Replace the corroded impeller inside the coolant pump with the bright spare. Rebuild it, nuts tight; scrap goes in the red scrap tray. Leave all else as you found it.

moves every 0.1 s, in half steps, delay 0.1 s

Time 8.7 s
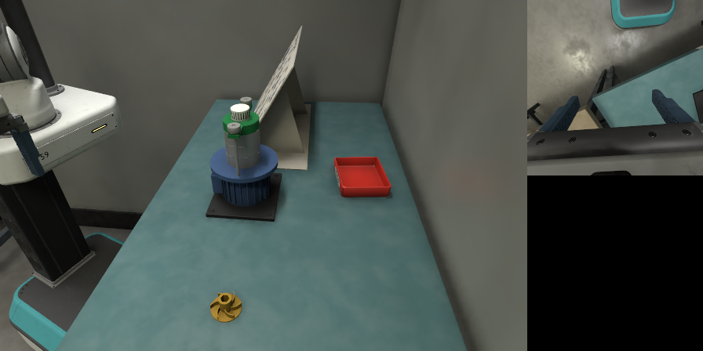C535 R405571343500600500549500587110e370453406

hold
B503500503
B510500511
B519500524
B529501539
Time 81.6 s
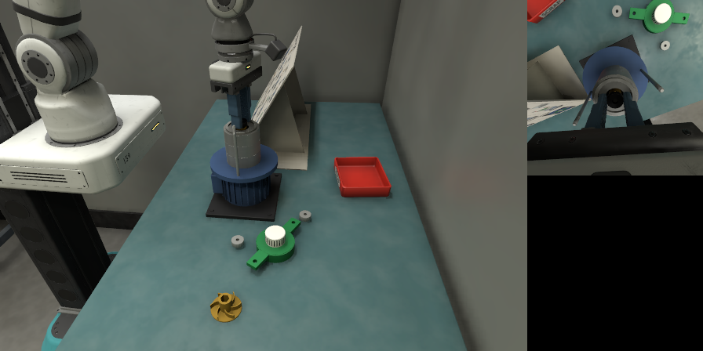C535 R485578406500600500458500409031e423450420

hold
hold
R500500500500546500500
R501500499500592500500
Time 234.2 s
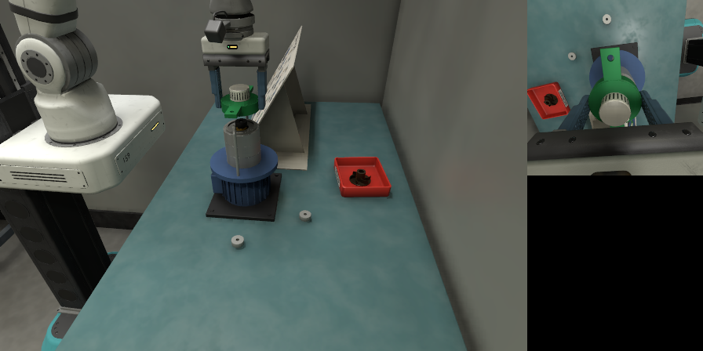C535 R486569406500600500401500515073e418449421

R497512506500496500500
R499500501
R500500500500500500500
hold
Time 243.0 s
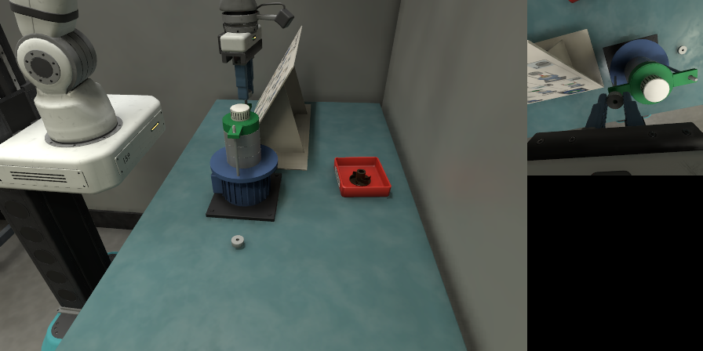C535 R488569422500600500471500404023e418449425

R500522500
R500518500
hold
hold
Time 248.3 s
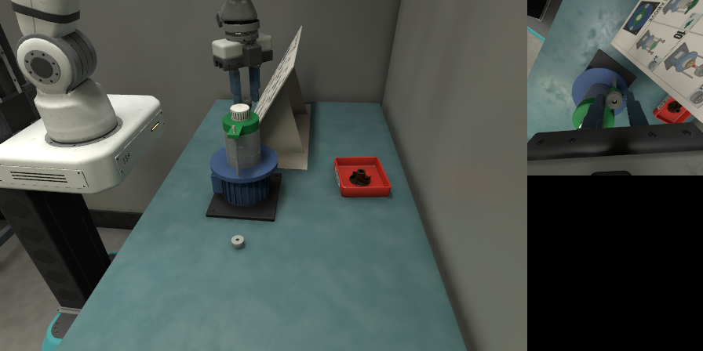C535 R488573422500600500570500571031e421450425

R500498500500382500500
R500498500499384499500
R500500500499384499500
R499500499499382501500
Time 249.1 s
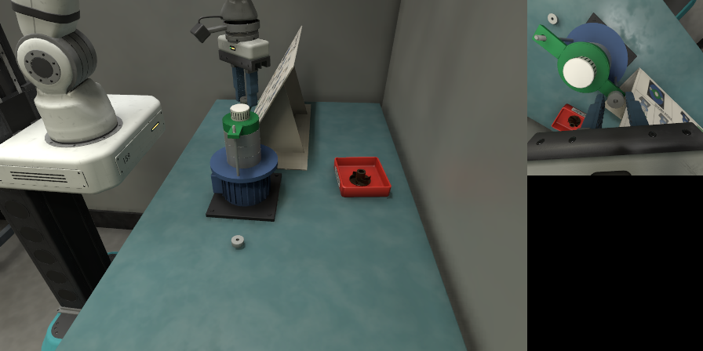C535 R488573422500600500423500563031e421450425

R500498500500382500500
R500498500499408499500
R500500500499452499500
hold
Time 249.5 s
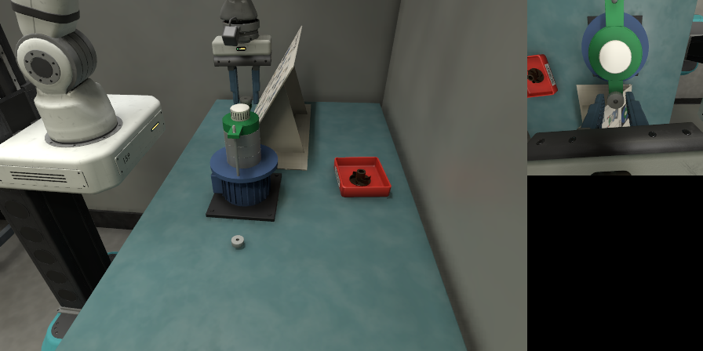C535 R488572422500600500400500497031e420449425

hold
R500500500500500500469
hold
hold
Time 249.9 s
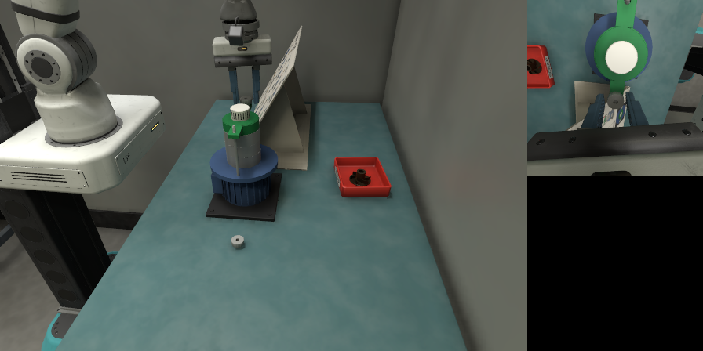C535 R488572422500600500400500495030e420449425

hold
hold
hold
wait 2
R500500500500548500500
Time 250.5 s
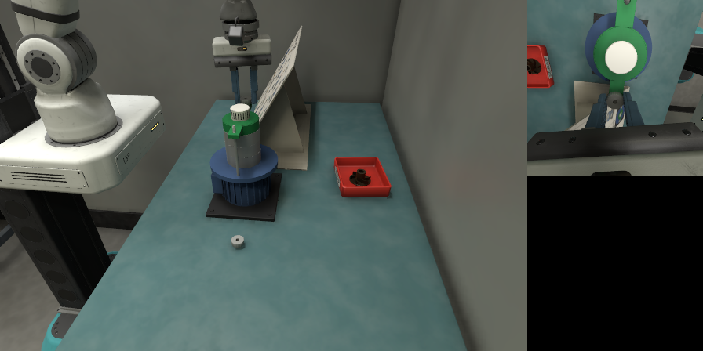C535 R488573422500600500400500495024e420449425

R500500500500594500500
R501500501500616500500
R501500501501616499500
R501500501501618499500
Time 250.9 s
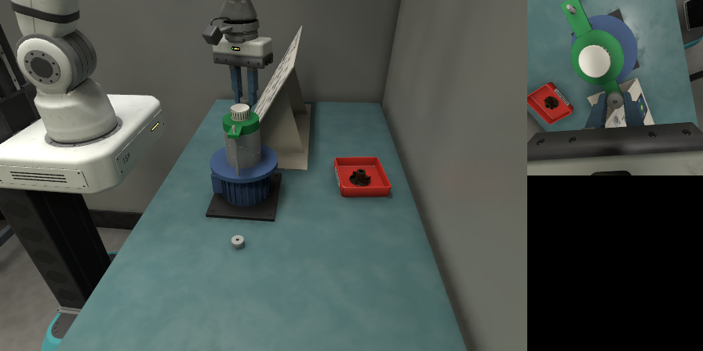C535 R488573422500600500422500562024e420449425

R501500501501618499500
R503500500501618499500
R503500500501618499500
R503500500501618499500
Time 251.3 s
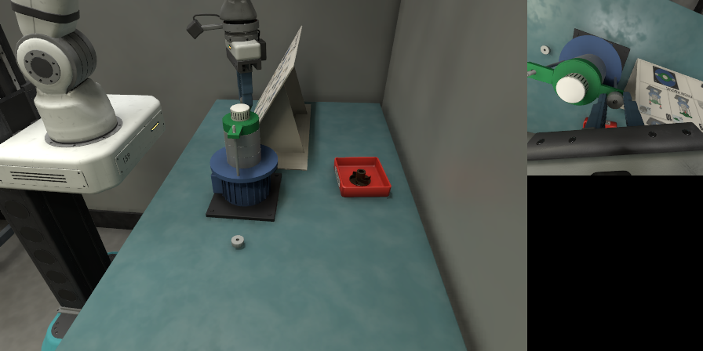C535 R488573422500600500494500600024e421450425

R503500500501616499500
R503500500501616499500
R501500499501618499500
R501500499501618499500
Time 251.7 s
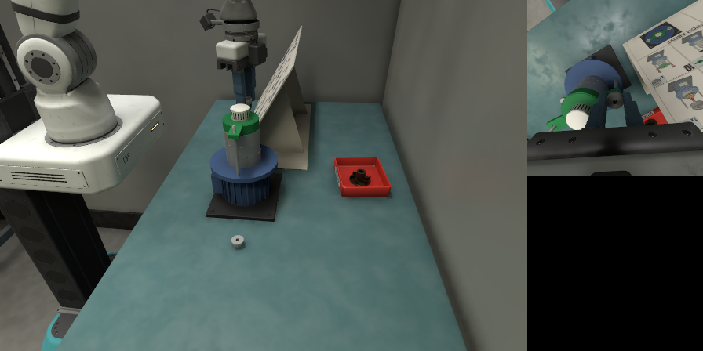C535 R488573422500600500570501572024e421450425

R501500499501618499500
R501500499501618499500
R501500499501618499500
R501500499501618499500
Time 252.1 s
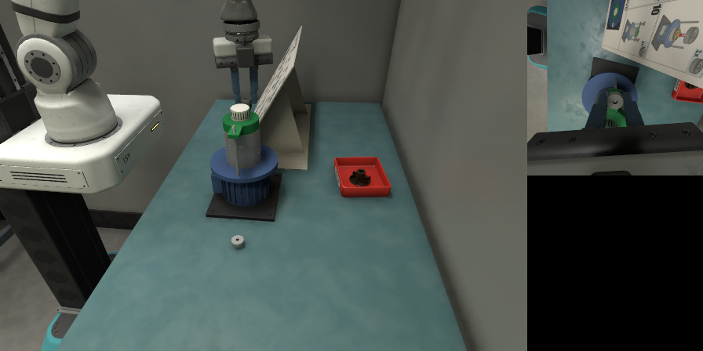C535 R488573422499600500600501497024e421450425

R501500499500618497500
R501500499499618499500
R501500499500618500500
R501500499500618500500
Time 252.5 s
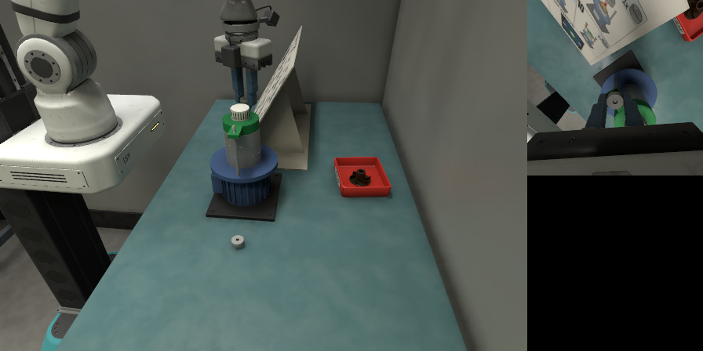C535 R488573422500600500565501424024e421450425

R501500499500610500500
R501500499500570500500
R500500500500528500500
hold
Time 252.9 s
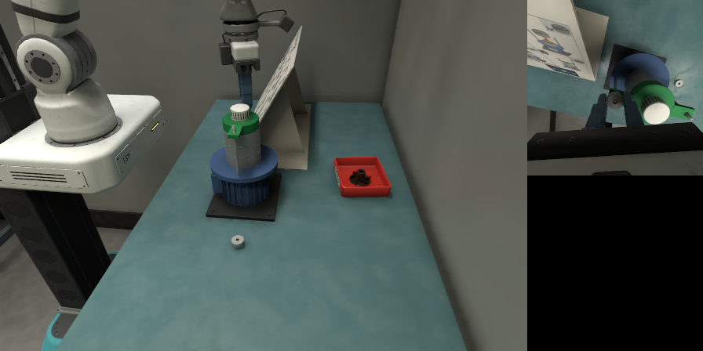C535 R488573422500600500518500402024e421450425

hold
R500500500500500500510
R500500500500500500508
hold
hold
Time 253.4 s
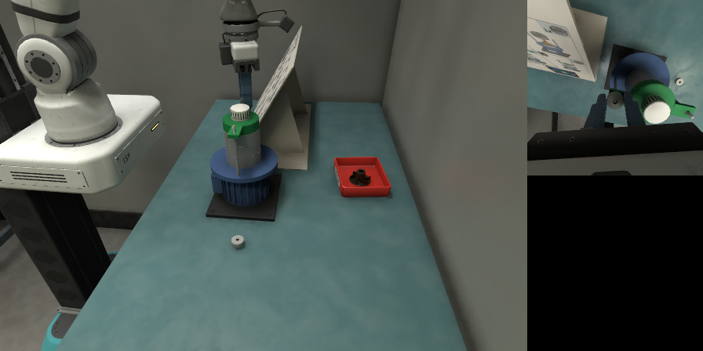C535 R488573422500600500518500402032e421450425

R500498500500492500500
R500498500499454499500
R500500500499412499500
R500500500500388500500
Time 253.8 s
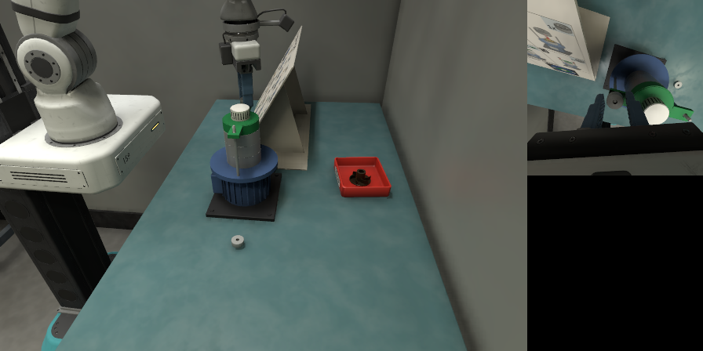C535 R488573422500600500538500407032e420449425

R500500500500382500500
R500500500500382500500
R500500500500382500500
R500500500499382501500
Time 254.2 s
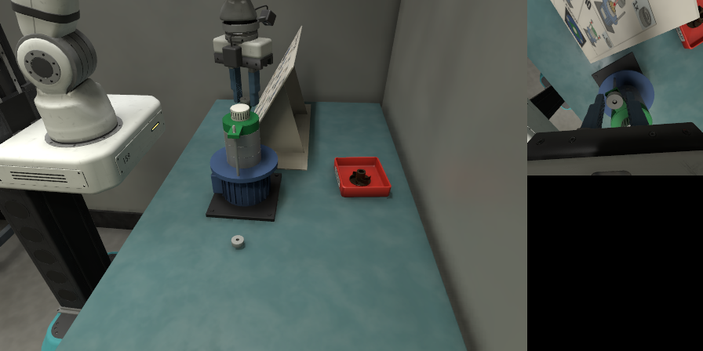C535 R488573422500600500594500465032e421450425

R500500500499382501500
R500500500500382500500
R500500500500382500500
R499500499500384500500
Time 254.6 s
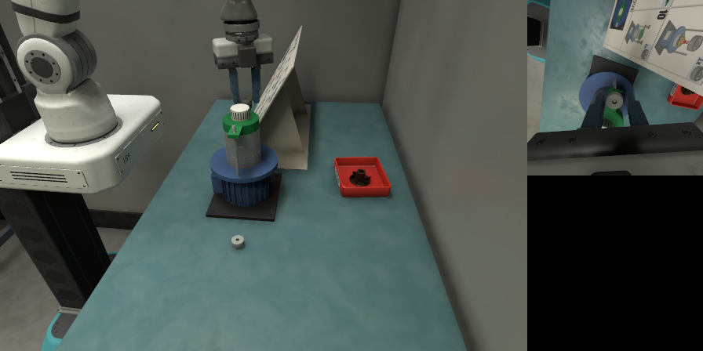C535 R488573422500600500589500546032e421450425

R500498500500384500500
R500498500500382500500
R500500500500382500500
R500500500500382500500
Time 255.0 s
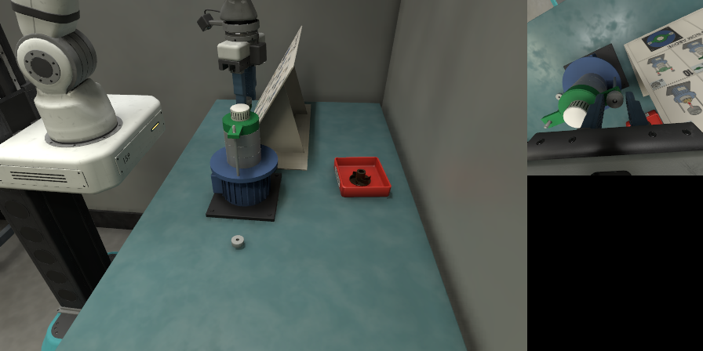C535 R488573422500600500526500597032e421450425

R500500500499382499500
R500500500499382499500
R500500500497382500500
R500500500499384501500
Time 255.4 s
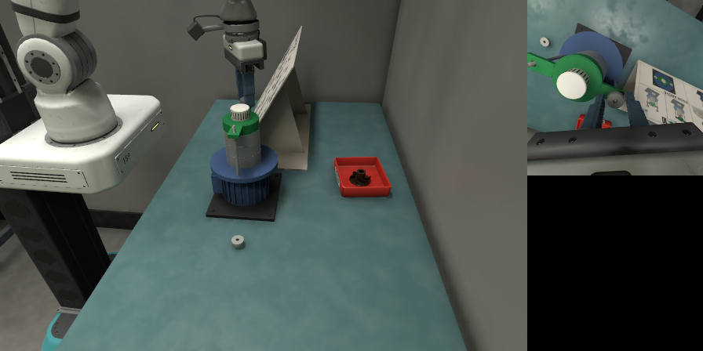C535 R488573422500600500446500584032e421450425

R500500500500384500500
R500500500500382500500
R499498499500390500500
R500498500500428500500
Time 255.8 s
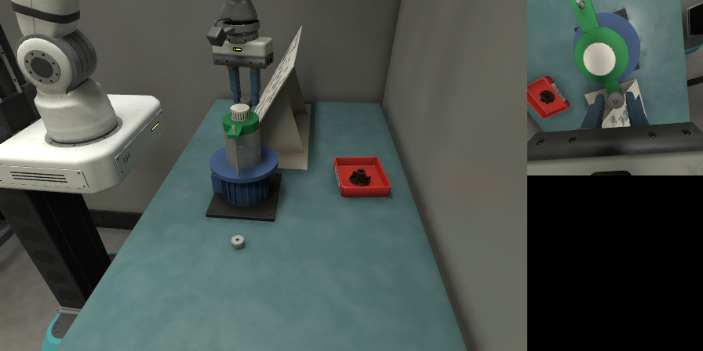C535 R488573422500600500401500517032e421450425

hold
R500500500
R500500500500500500468
hold
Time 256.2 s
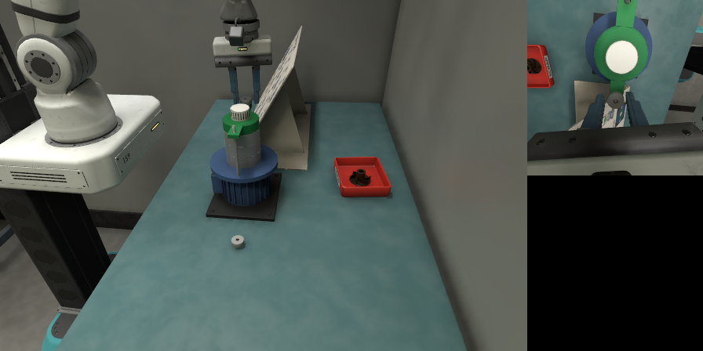C535 R488573422500600500400500495032e421450425

hold
hold
hold
hold
R500500500500546500500
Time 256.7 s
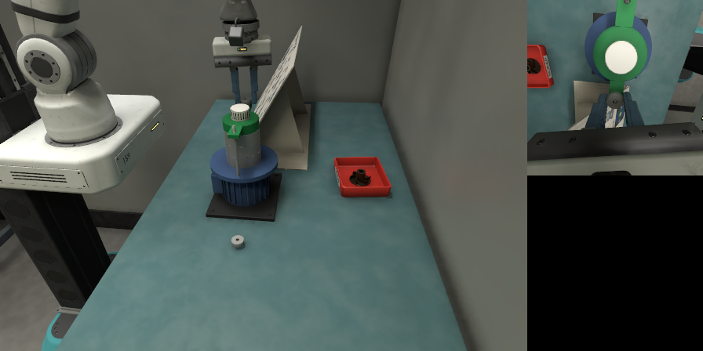C535 R488573422500600500400500495024e421450425

R500500500500594500500
R500500500500616500500
R500500500500616500500
R501500499500618500500
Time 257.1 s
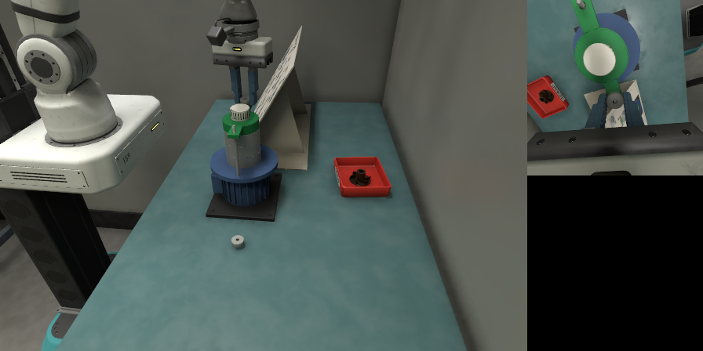C535 R488573422500600500416500554024e420449425

R501500499500618500500
R503500500500618500500
R503500500500618500500
R501500499500618500500
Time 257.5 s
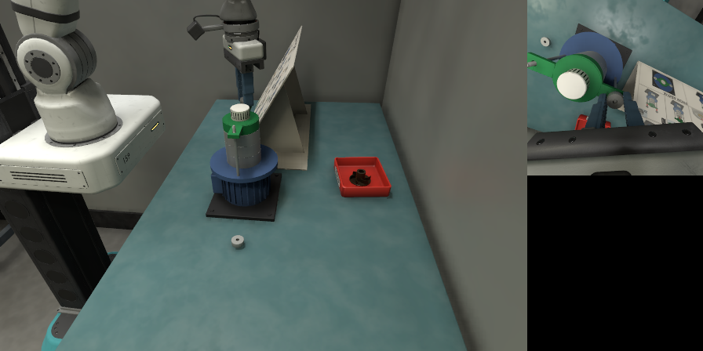C535 R488573422500600500483500599024e421450425

R501500499500618500500
R501500499500618500500
R501500499501618499500
R501500499501616499500
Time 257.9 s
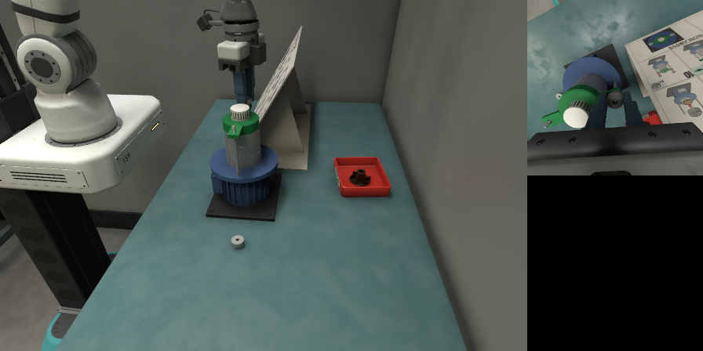C535 R488573422500600500562500579024e421450425

R501500499501618499500
R501500499501618499500
R501500499501618499500
R501500499501618499500
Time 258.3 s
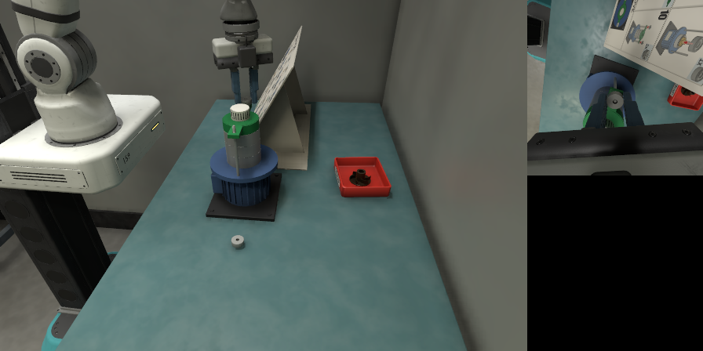C535 R488573422500600500600500507024e421450425

R501500499501618499500
R501500499500618500500
R501500499500618500500
R501500499500618500500
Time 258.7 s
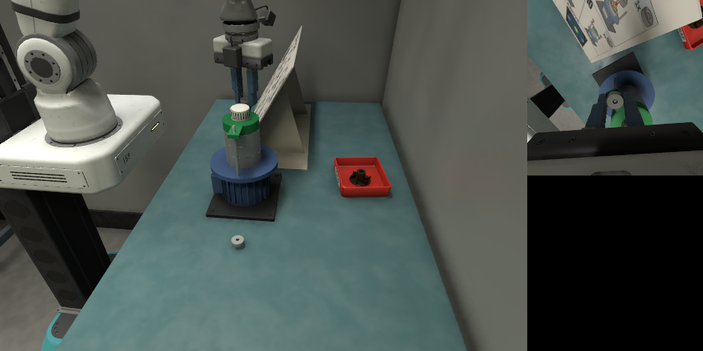C535 R488573422500600500572500431024e421450425

R501500499500610500500
R501500499500570500500
R501500499500528500500
hold
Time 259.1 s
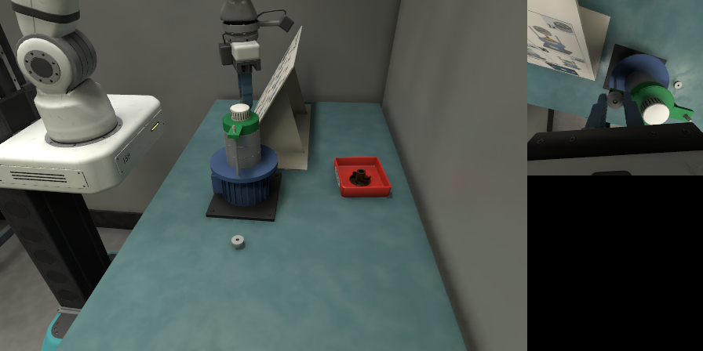C535 R488573422500600500519500402024e421450425

hold
R500500500500500500510
R500500500500500500507
hold
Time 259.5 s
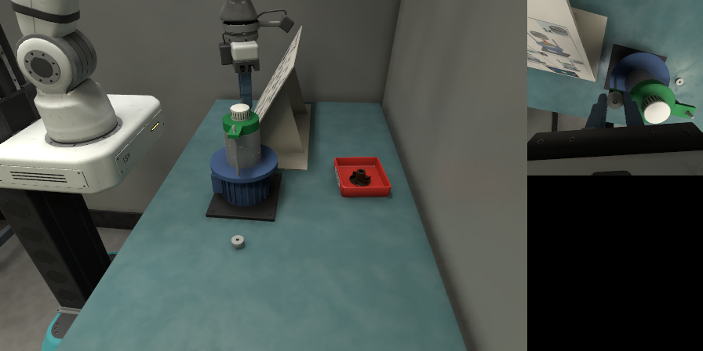C535 R488573422500600500517500401028e421450425

hold
R500500500500492500500
R500500500500452500500
R500500500500410500500
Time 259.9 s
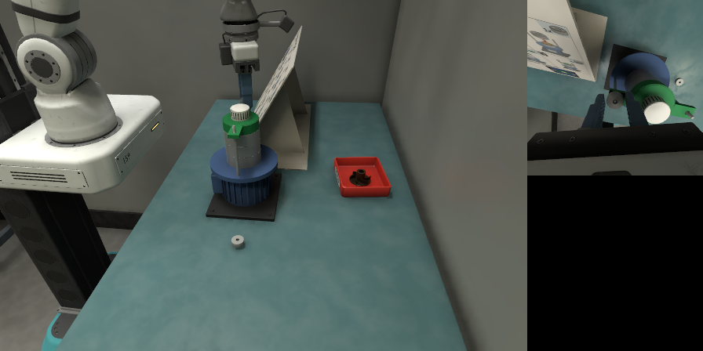C535 R488573422500600500522500402031e421450425

R500500500499388499500
R500500500500384500500
R500498500500382500500
R500500500500382500500
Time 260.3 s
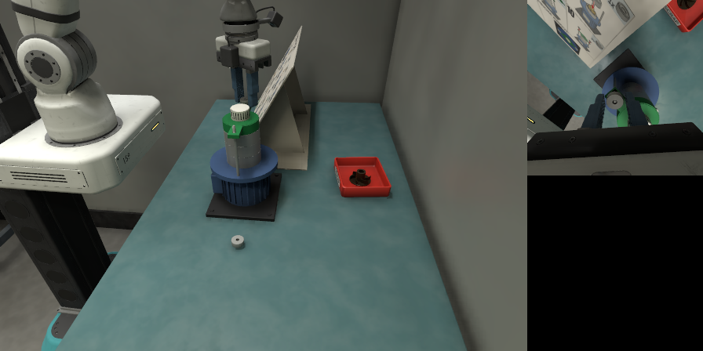C535 R488573422500600500584500446031e421450425

R500500500500382500500
R500500500500382500500
R500500500500384500500
R500500500500384500500
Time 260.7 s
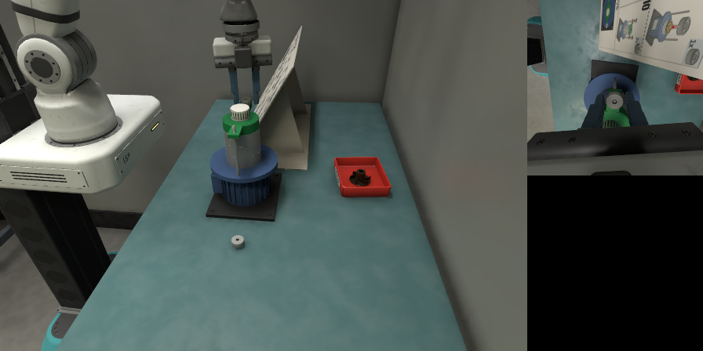C535 R488573422500600500596500527031e421450425

R500500500500382500500
R500500500499382499500
R499498499499382499500
R500498500499382501500
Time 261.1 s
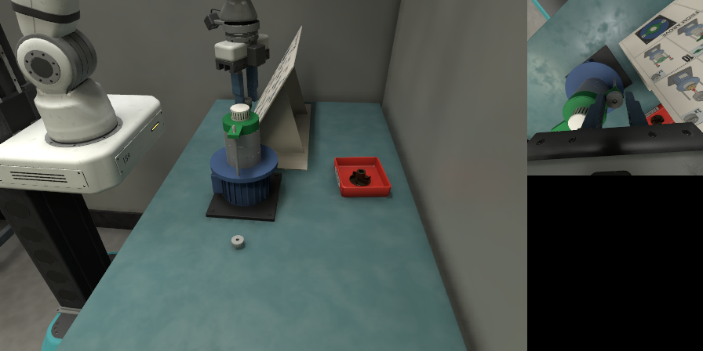C535 R488573422501600500545500589031e420449425

R500500500499382501500
R500500500500382500500
R500500500500384500500
R500500500500384500500
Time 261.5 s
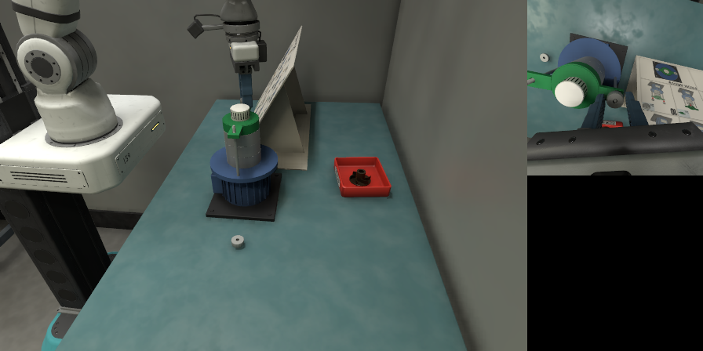C535 R488573422500600500464500593031e421450425

R500500500499382499500
R500500500499382499500
R499498499500382500500
R500500500499382501500
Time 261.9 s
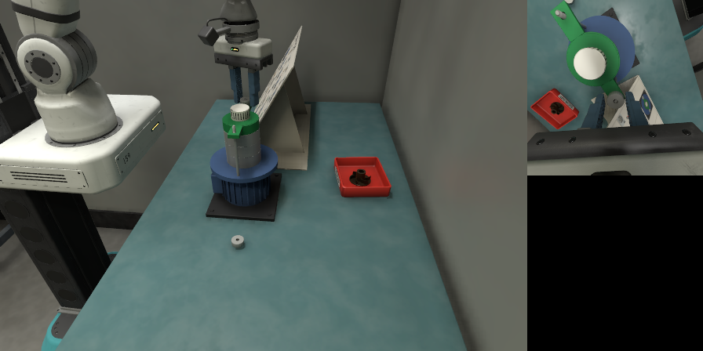C535 R488573422500600500407500537031e421450425

R500500500500382500500
R500500500499390499500
R500500500500430500500
R500500500500472500500
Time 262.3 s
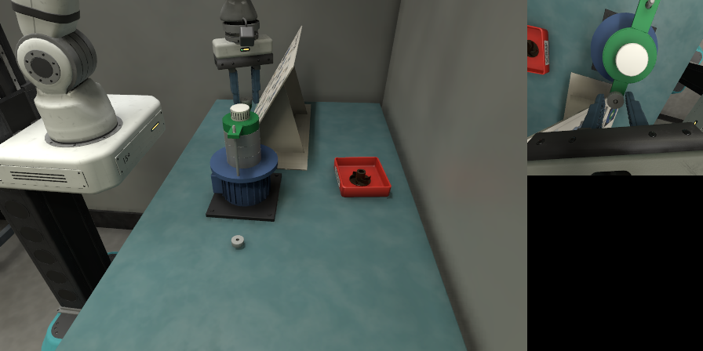C535 R488573421500600500408500460031e421450425

hold
R500498500500500500469
hold
R500500500
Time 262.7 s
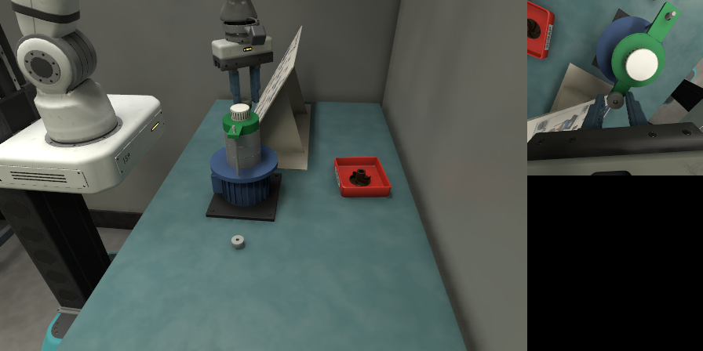C535 R488573422500600500411500455028e421450425

hold
hold
hold
R500500500500544500500
R500500500500588500500
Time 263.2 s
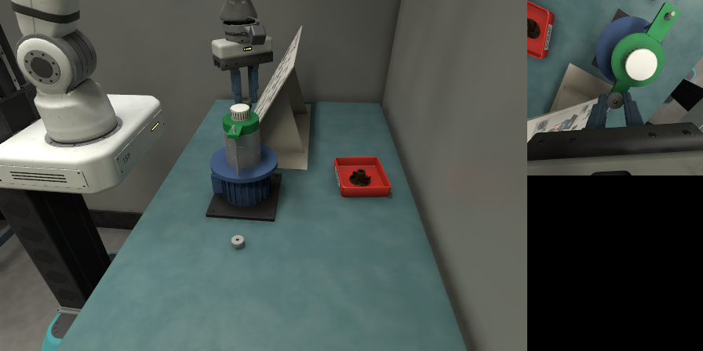C535 R488573422500600500410500457023e421450425

R500500500500608500500
R501500501500610500500
R501500501500610500500
R501500501500610500500
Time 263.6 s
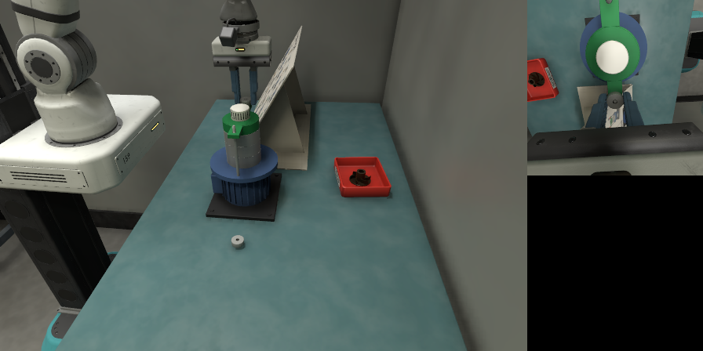C535 R488573422500600500405500531023e421450425

R501500501500610500500
R501500501500610500500
R503500500500610500500
R503500500501612499500
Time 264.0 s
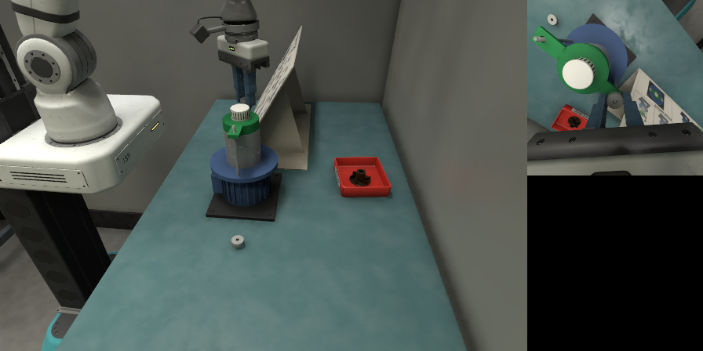C535 R488573422500600500454500589023e421450425

R503500500501612499500
R503500500500610500500
R503500500500610500500
R503500500501610499500
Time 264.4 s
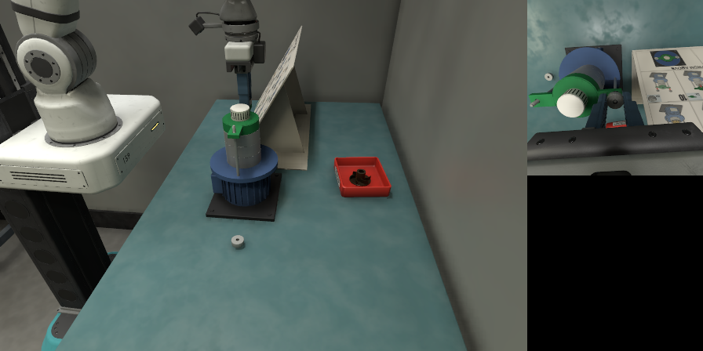C535 R488573422500600500530500595023e421450425

R503500500501610499500
R501500499501610499500
R501500499501610499500
R501500499501612499500
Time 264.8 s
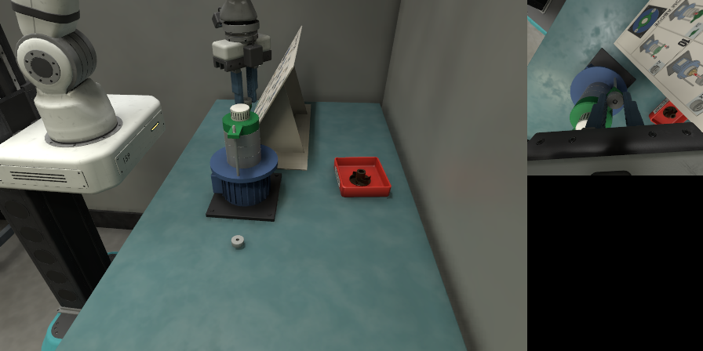C535 R488573422500600500589500547023e421450425

R501500499501612499500
R501500499500604500500
R501500499500566500500
R501500499499526499500
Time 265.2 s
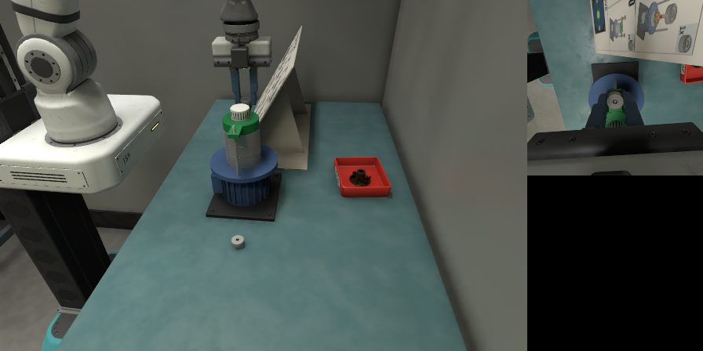C535 R488573422500600500597500474023e421450425

hold
hold
R501500499500500500510
R501500499500500500508
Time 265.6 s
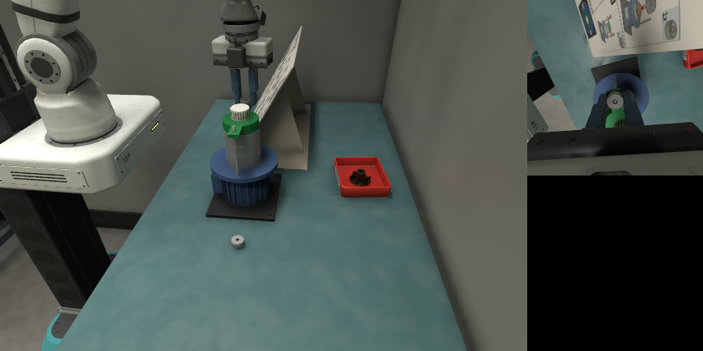C535 R488573422499600500595501470023e421450425

hold
hold
R500496500
R499480499500498500500
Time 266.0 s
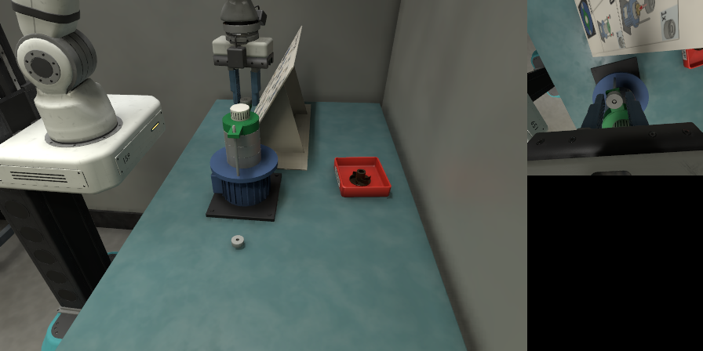C535 R488573422500600500595500470031e421450425

R498462493500492500500
R496460466499482499500
R493468437500472500500
R493480410500466500500
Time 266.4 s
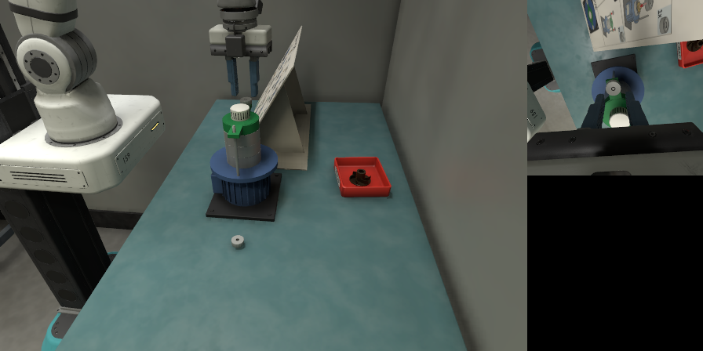C535 R487566415500600500598500481031e415448423

R492488396500466500500
R491498389500466500500
R489510387499466501500
R491530391497464500500
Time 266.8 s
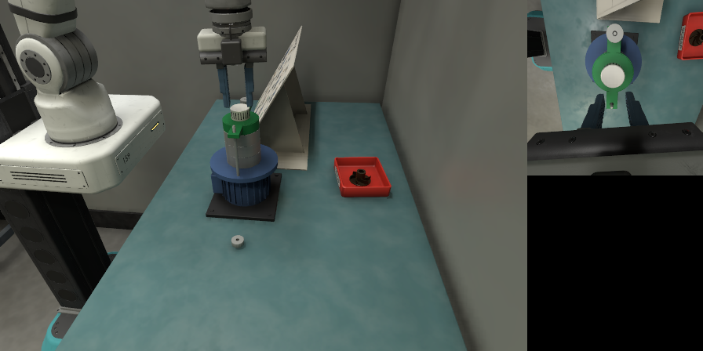C535 R485565393500600501600500505031e416449418

R493546398497464500500
R493566410497466500500
R494582424499466501500
R496596442499466501500
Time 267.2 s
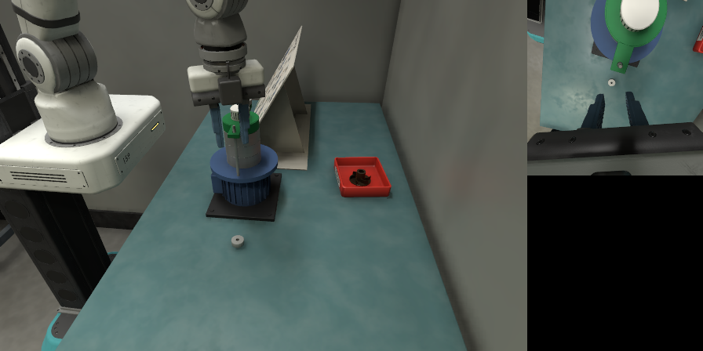C535 R483577375500600501596500530031e426453408

R498604458499466499500
R499610472499464499500
R498610482499464499500
R498598490499466501500
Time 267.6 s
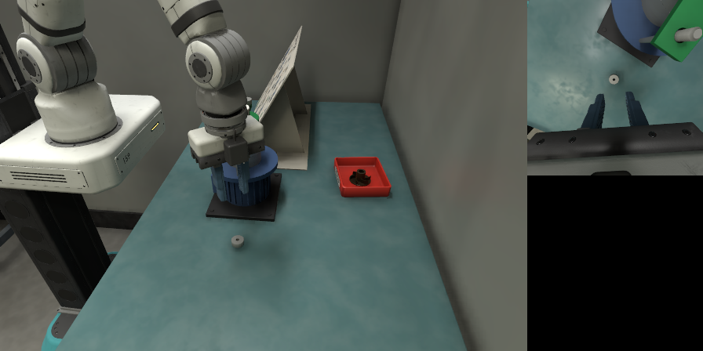C535 R483599368500600500585500552031e440462396

R498578496500468500500
R500544500499480499500
R500516500499492499500
hold
